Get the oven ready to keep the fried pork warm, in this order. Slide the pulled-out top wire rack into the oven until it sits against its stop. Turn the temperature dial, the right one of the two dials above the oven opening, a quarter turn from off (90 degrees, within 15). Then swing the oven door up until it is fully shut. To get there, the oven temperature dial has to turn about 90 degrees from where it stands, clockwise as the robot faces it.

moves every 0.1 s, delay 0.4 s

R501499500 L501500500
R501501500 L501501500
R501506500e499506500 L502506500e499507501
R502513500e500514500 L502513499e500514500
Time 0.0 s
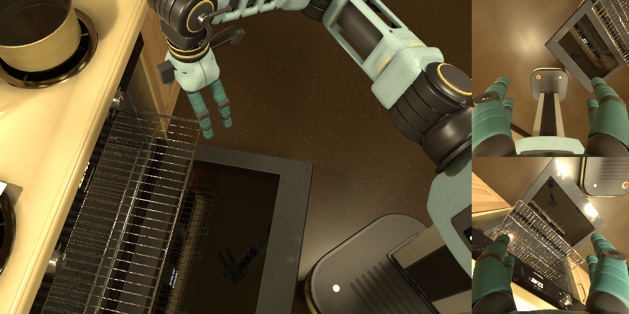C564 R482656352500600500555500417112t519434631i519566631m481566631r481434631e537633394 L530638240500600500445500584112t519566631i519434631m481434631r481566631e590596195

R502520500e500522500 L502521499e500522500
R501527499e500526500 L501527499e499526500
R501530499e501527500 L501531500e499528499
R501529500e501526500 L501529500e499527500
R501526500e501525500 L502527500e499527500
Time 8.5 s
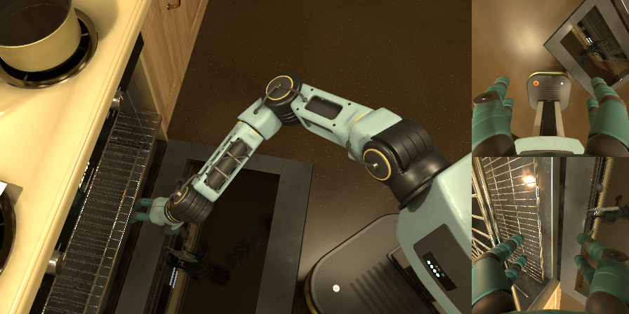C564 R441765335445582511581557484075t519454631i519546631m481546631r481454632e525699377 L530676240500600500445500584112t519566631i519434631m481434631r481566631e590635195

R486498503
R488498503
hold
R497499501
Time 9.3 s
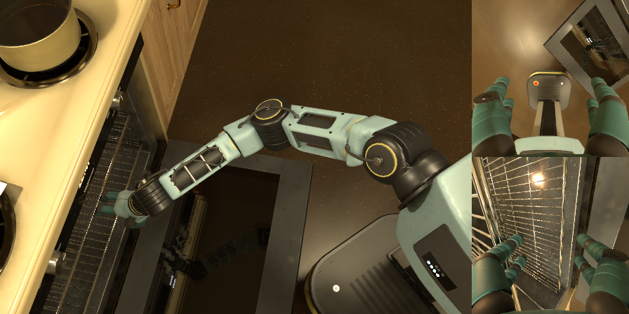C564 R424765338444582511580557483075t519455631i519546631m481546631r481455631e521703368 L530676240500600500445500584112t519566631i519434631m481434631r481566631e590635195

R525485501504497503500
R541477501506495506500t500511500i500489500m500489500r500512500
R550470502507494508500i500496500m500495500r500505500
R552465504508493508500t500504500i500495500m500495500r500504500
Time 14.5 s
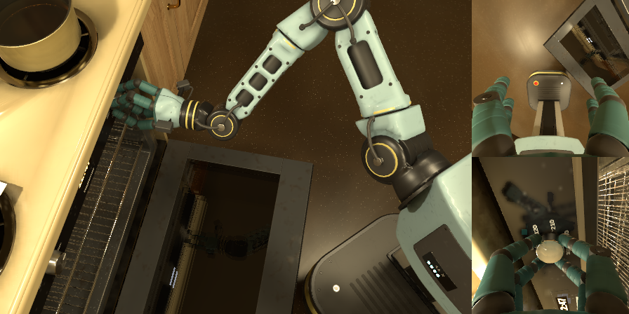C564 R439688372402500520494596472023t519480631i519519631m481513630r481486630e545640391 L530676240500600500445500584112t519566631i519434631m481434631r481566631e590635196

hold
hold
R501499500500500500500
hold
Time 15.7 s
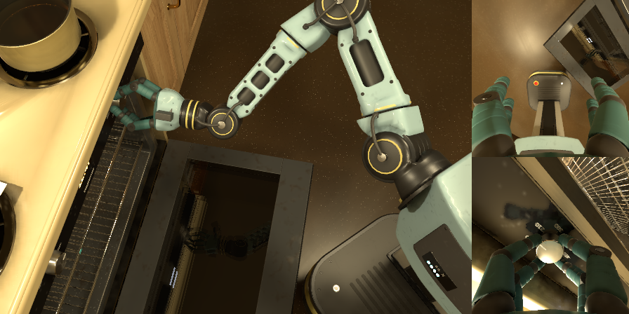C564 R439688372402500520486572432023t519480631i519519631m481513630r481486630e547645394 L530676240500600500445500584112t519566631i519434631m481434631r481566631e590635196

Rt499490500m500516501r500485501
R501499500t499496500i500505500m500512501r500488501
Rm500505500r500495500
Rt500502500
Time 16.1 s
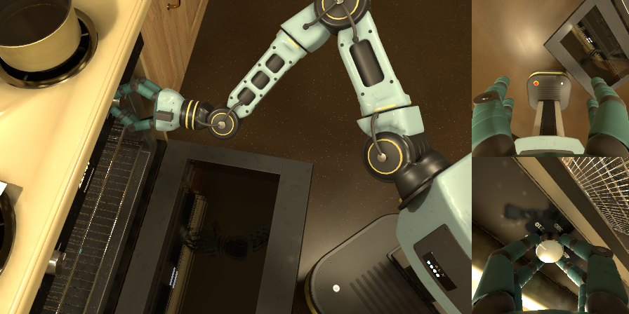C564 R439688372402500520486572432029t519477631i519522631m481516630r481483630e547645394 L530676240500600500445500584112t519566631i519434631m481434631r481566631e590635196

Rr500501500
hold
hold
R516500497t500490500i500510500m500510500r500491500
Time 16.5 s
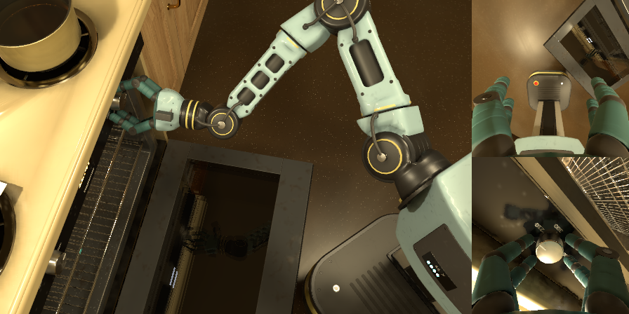C564 R439688372402500520486572432043t518470631i519529631m481529631r481470631e547645394 L530676240500600500445500584112t519566631i519434631m481434631r481566631e590635196

R532503494t500478500i500522500m500522500r500478500
R544509492501500499500t500468500i500532500m500533500r500467500
R547517494502499497500t500474500i500527500m500527500r500473500
R545531497504498494500i500520499m500520499r500480499
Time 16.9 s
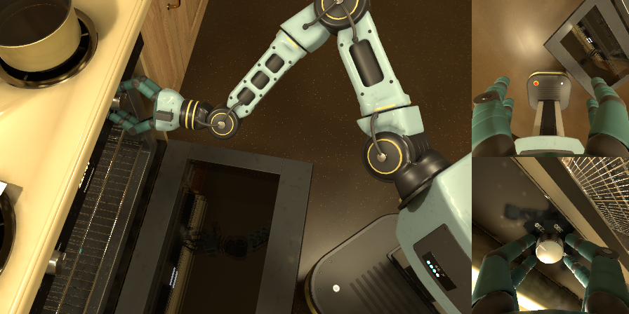C564 R439688372402500520486572432042t519471631i519529631m481529631r481471631e548644394 L530676240500600500445500584112t519566631i519434631m481434631r481566631e590635196

R543543500505497492500t500493499
R541552502506497491500
R540555504507497490500
R541556503507497489500t500499500
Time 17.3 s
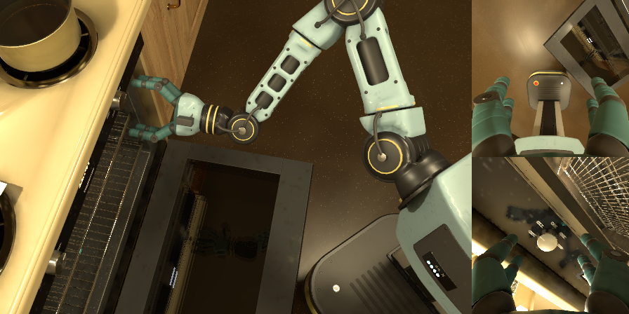C564 R453692370402502519488573433104t518439632i519559632m481559632r481441632e553640394 L530676240500600500445500584112t519566631i519434631m481434631r481566631e590635196

R541556503507496489500
R543555503507497490500
R544554503507497490500
R546552503506497490500
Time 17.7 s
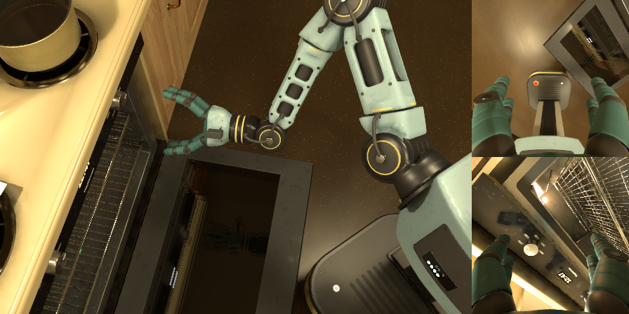C564 R465707370402509517497578437112t518435631i519566631m481566631r481434631e551640393 L530676240500600500445500584112t519566631i519434631m481434631r481566631e590635196

R547551502506497490500
R548549502507497490500
R549548501507497490500
R551547501507497489500
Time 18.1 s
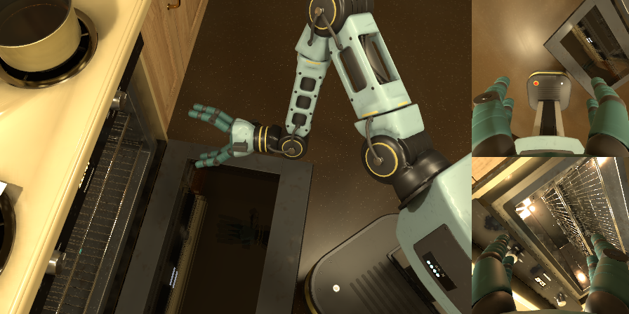C564 R481728372403521514510583445112t518434631i519566631m481566631r481434631e543648394 L530676240500600500445500584112t519566631i519434631m481434631r481566631e590635196

R552546501507496489500
R553545501507496489500
R553544501507497490500
R554543500507497490500
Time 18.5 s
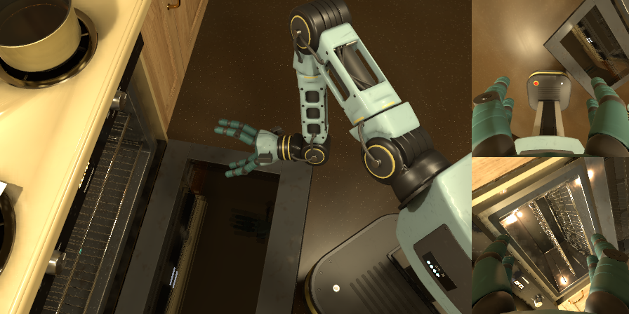C564 R495743372405529512520585451112t518434631i519566631m481566631r481434631e538657394 L530676240500600500445500584112t519566631i519434631m481434631r481566631e590635196

R555542500507497490500
R555542500507497490500
R555542500507497490500
R554542500507497490500
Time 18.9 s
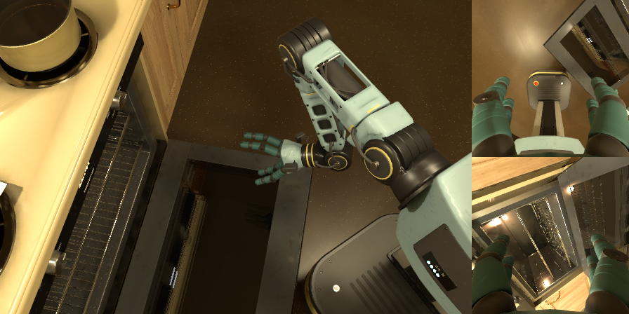C564 R513759373409540511532586460112t518434631i519566631m481566631r481434631e534672392 L530676240500600500445500584112t519566631i519434631m481434631r481566631e590635196

R554542500507498490500
R554542500507498489500
R555542500507498489500
R555542500507497489500
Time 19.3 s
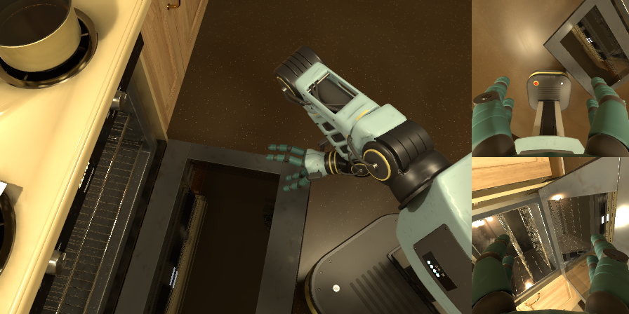C564 R532774373413548511543584468112t518434631i519566631m481566631r481434631e535690389 L530676240500600500445500584112t519566631i519434631m481434631r481566631e590635196

R554542500507497490500
R550545499507498490500
R544548499506498490500
R533551499504499492500
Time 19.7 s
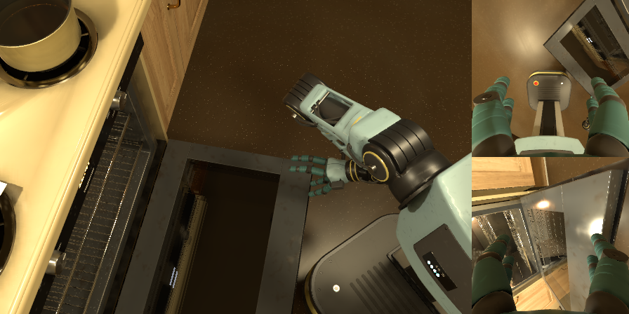C564 R550789373419557512553581477112t518434631i519566631m481566631r481434631e541706384 L530676240500600500445500584112t519566631i519434631m481434631r481566631e590635196

R523553500
R513555500
R506555500
R502549500
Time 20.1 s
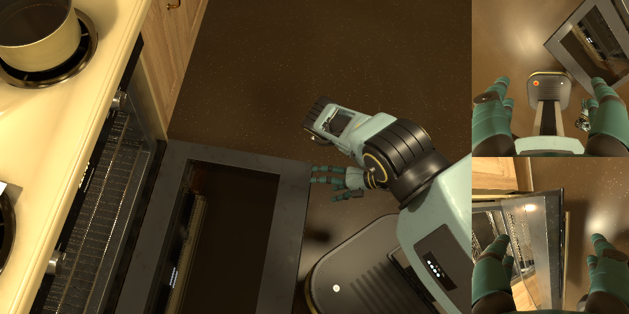C564 R567804373424564514562577485112t518434631i519566631m481566631r481434631e553719378 L530676240500600500445500584112t519566631i519434631m481434631r481566631e590635196

R501540500
R500525500
R500512500
hold
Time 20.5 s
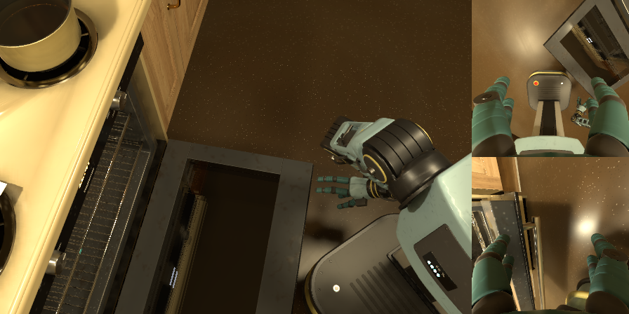C564 R573825373426566514565575487112t518434631i519566631m481566631r481434631e568730367 L530676240500600500445500584112t519566631i519434631m481434631r481566631e590635196

hold
hold
hold
hold
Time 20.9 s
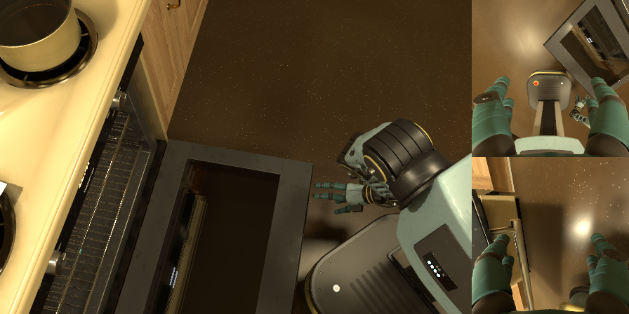C564 R574833373427567514565575486112t518434631i519566631m481566631r481434631e574732362 L530676240500600500445500584112t519566631i519434631m481434631r481566631e590635196

R500500501
R500501501
hold
hold
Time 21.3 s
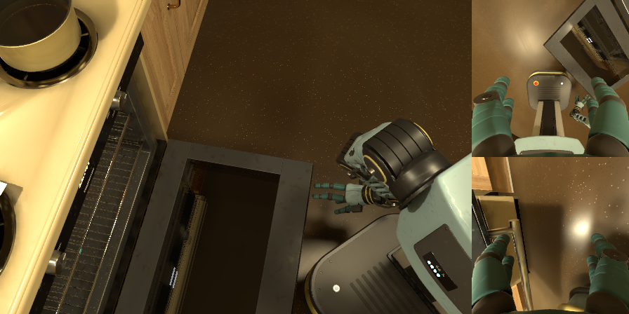C564 R574833373427567515566574486112t518434631i519566631m481566631r481434631e573732363 L530676240500600500445500584112t519566631i519434631m481434631r481566631e590635196

hold
R489502496
R477503492
R468503489
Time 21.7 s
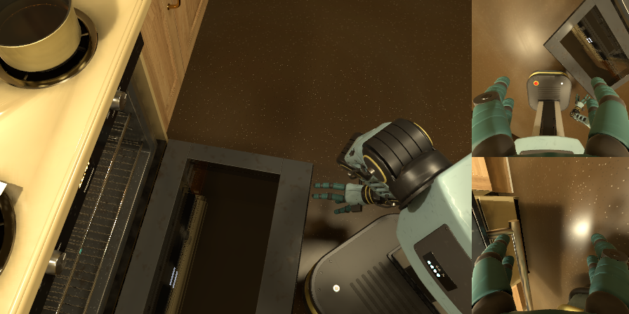C564 R573834373427567515566574486112t518434631i519566631m481566631r481434631e574732362 L530676240500600500445500584112t519566631i519434631m481434631r481566631e590635196

R468499489500500501500
R476487493501500502500
R485473497501500504500
R488460500501500506500e472485519
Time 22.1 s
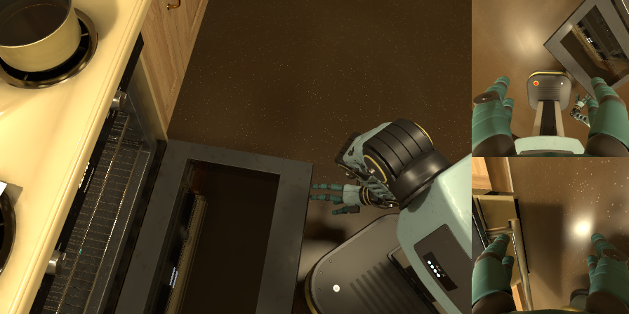C564 R571834372427567515566574486112t518434631i519566631m481566631r481434631e571732363 L530676240500600500445500584112t519566631i519434631m481434631r481566631e590635196

R488453502501499506500t500492497r500492497e470482521
R486448503502499507500t500491496r500490496
R483443504502499507500t500490496r500488496
R480439504502500508500t500489495r500487495
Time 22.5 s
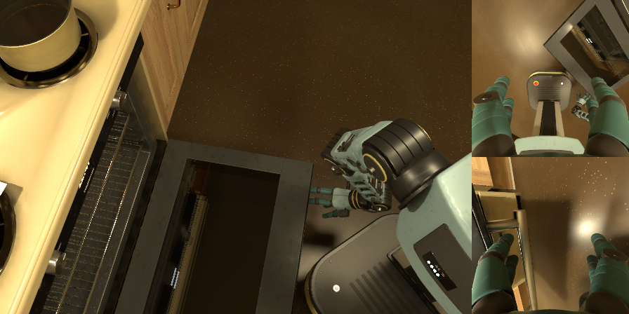C564 R563830369426566515564575486109t519441634i519566631m481566631r481441634e561729367 L530676241500600500445500584112t519566631i519434631m481434631r481566631e590635196

R477437505502500509500t500488495r500488495
R474437506502500509500t499489495r500489495
R472437506502499509500t499489496
R469438507502499509500r500491496e478459525
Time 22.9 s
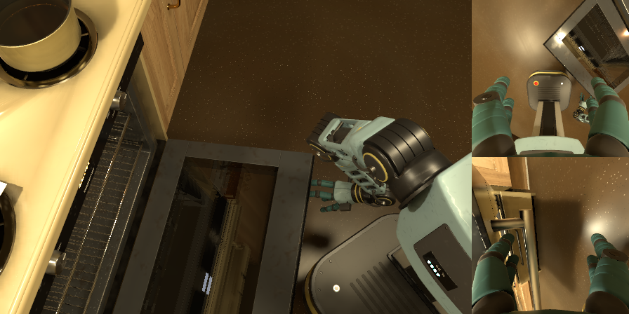C564 R559815370422561516560579488110t519440633i519566631m481566631r481439633e554724373 L530676240500600500445500584112t519566631i519434631m481434631r481566631e590635196

R466439507502499509500
R463441508502500510500t500489495r500489495
R460442508502500511500t500488494r500488494
R458445509502500511500t500487494r500487494
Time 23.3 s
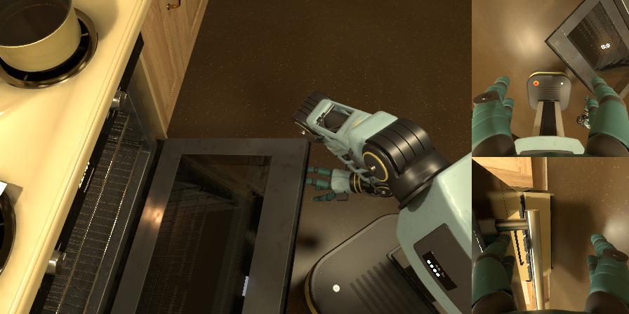C564 R552795371418554517553584489112t519435631i519566631m481566631r481435631e545713381 L530676240500600500445500584112t519566631i519434631m481434631r481566631e590635196

R456447510502499510500r500486494
R453449510502499510500t500485493
R452450510502499510500r500485493
R450452510502500510500t500486493
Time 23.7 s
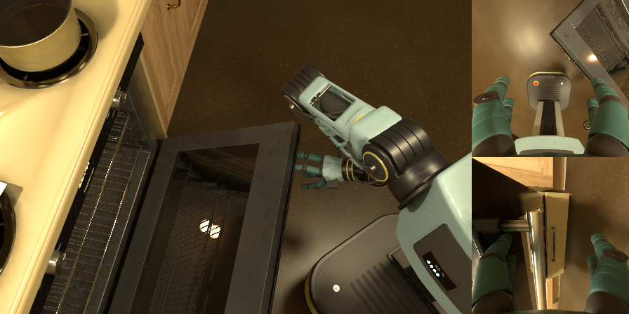C564 R540776374413547518546589491112t518437632i519566631m481566631r481437632e538698388 L530676240500600500445500584112t519566631i519434631m481434631r481566631e590635196

R449453511501500508500
R447456511501500506500
R446457512
R444460512t500491496
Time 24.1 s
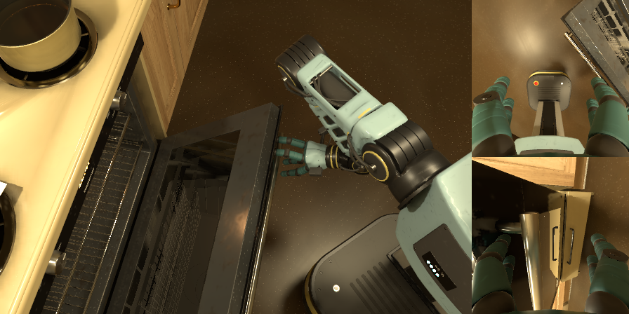C564 R523757377409537519536593493112t518434631i519566631m481566631r481434631e534674392 L530676240500600500445500584112t519566631i519434631m481434631r481566631e590635196

R443462512t500493497r500492496
R442463512500499499500t500495498r500494497
R442464512499499497500t500498499r500497499
R442465513499499494500t500499500r500499500
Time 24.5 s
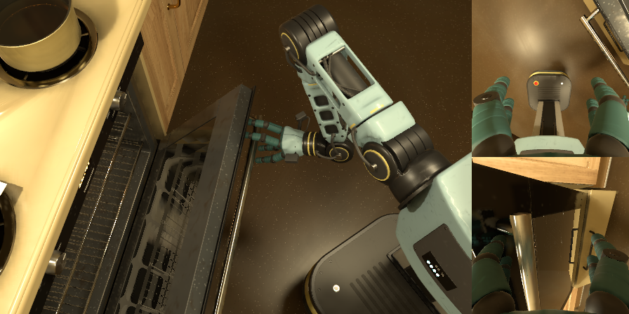C564 R506743381407532520531595493112t518429629i519566631m481566631r481430629e536654392 L530676240500600500445500584112t519566631i519434631m481434631r481566631e590635196

R443467512498500492500t500501500r500501501e524462489
R446471512498500492500t500502501r500502501
R452476510498500492500t501502501r500503501
R459483509499500493500t501503501r500502501
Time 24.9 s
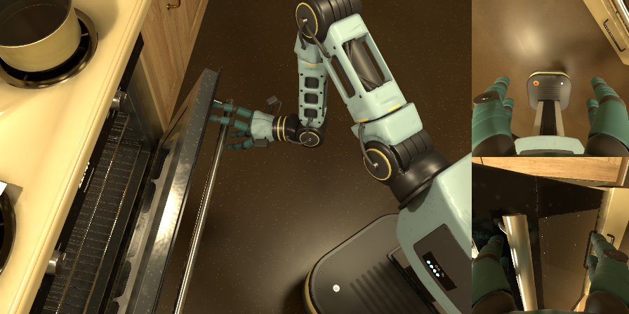C564 R486732384408533519532594493112t518427628i519566631m481566631r481427628e541637388 L530676240500600500445500584112t519566631i519434631m481434631r481566631e590635196

R465487507499500494500t500503501r500502501
R470491506499500495500t500503501r500503501
R474493506499500496500r500503501
R478494505499500497500t500502501
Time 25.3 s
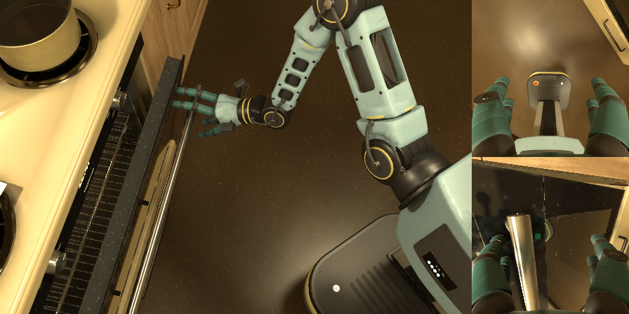C564 R468723388411541518541591492112t519430630i519566631m481566631r481430629e546630385 L530676240500600500445500584112t519566631i519434631m481434631r481566631e590635196

R481495504499500497500
R482496504500500497500
R484497503500500497500
R489497502
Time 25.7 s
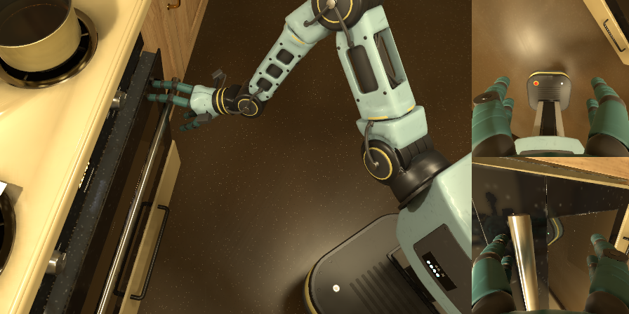C564 R459721390413546518545589491112t519433631i519566631m481566631r481433631e544629384 L530676240500600500445500584112t519566631i519434631m481434631r481566631e590635196

hold
hold
hold
hold
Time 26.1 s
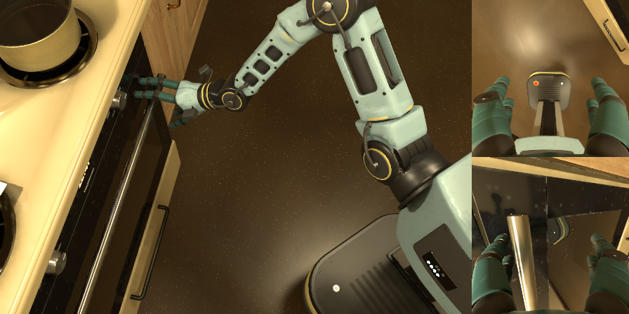C564 R452720392415550518549587490112t519434631i519566631m481566631r481434631e542629383 L530676240500600500445500584112t519566631i519434631m481434631r481566631e590635195

R517494497
R535490493t500499499
R552490490
R558494488
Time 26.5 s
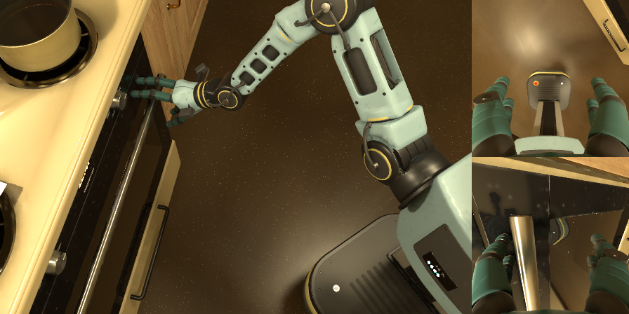C564 R451720392415550518549587490112t519435632i519566631m481566631r481434631e542629383 L530676240500600500445500584112t519566631i519434631m481434631r481566631e590635196

R557499488
R550501489
R534501492
hold
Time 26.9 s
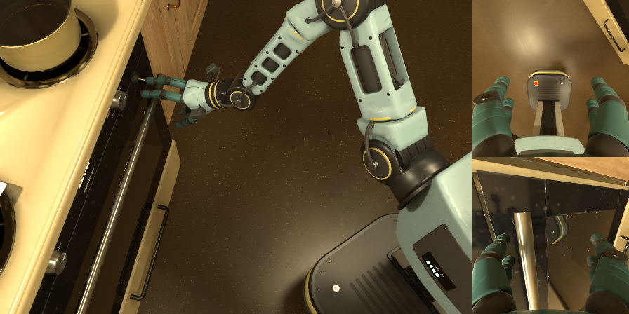C564 R462717390415550518549587490112t519434631i519566631m481566631r481434631e550623381 L530676240500600500445500584112t519566631i519434631m481434631r481566631e590635196

hold
R502500500
hold
hold
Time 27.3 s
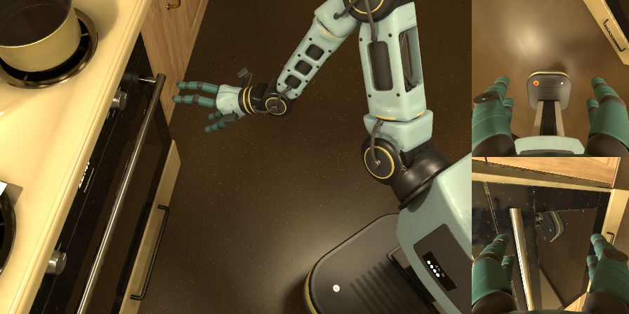C564 R477717387415550518549587490112t519434631i519566631m481566631r481434631e556621380 L530676240500600500445500584112t519566631i519434631m481434631r481566631e590635196

hold
hold
R502499500
hold
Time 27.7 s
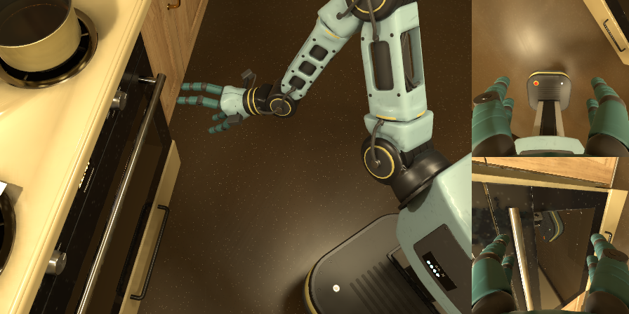C564 R478718386415550518549586490112t519434631i519566631m481566631r481434631e556620380 L530676240500600500445500584112t519566631i519434631m481434631r481566631e590635196

hold
hold
hold
hold
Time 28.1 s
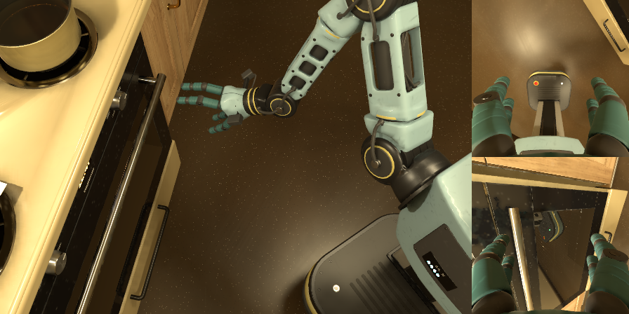C564 R478718386415550518549586490112t519434631i519566631m481566631r481434631e556620380 L530676240500600500445500584112t519566631i519434631m481434631r481566631e590635196

hold
hold
hold
hold
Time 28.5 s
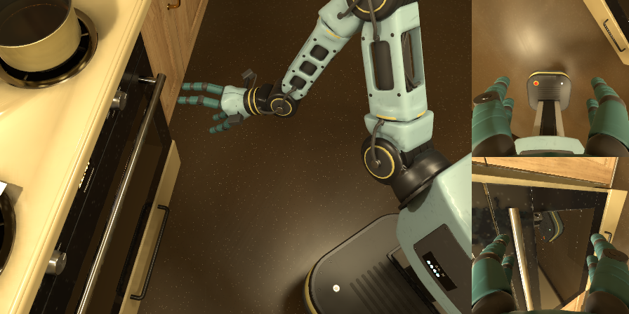C564 R478718386415550518549586490112t519434631i519566631m481566631r481434631e556620380 L530676240500600500445500584112t519566631i519434631m481434631r481566631e590635196

hold
hold
hold
hold
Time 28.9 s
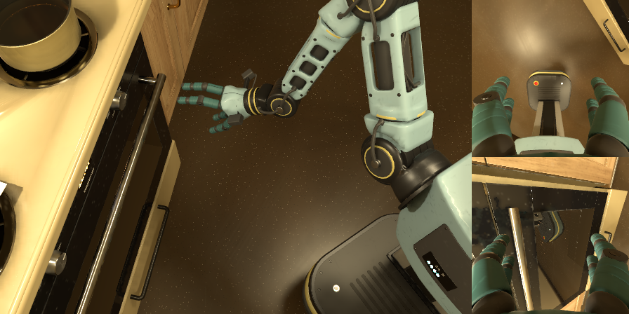C564 R478718386415550518549586490112t519434631i519566631m481566631r481434631e556620380 L530676240500600500445500584112t519566631i519434631m481434631r481566631e590635196

hold
hold
hold
hold
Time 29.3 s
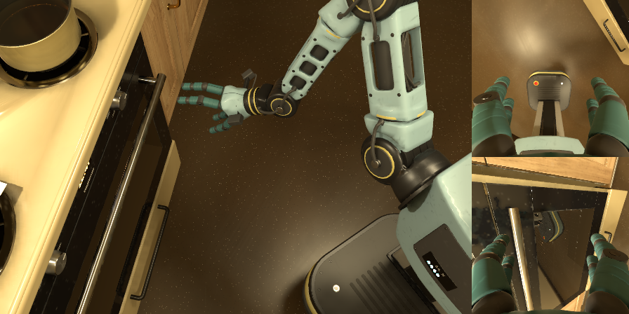C564 R478718386415550518549586490112t519434631i519566631m481566631r481434631e556620380 L530676240500600500445500584112t519566631i519434631m481434631r481566631e590635196

hold
hold
hold
hold
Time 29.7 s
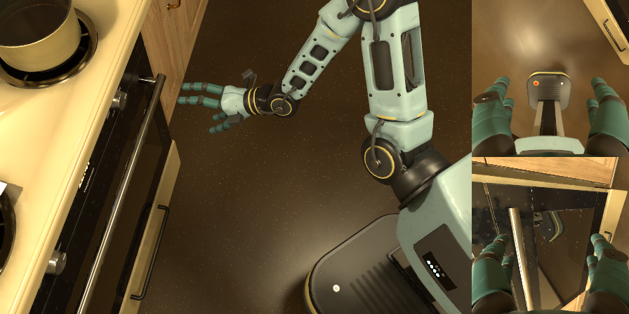C564 R478718386415550518549586490112t519434631i519566631m481566631r481434631e556620380 L530676240500600500445500584112t519566631i519434631m481434631r481566631e590635196

done
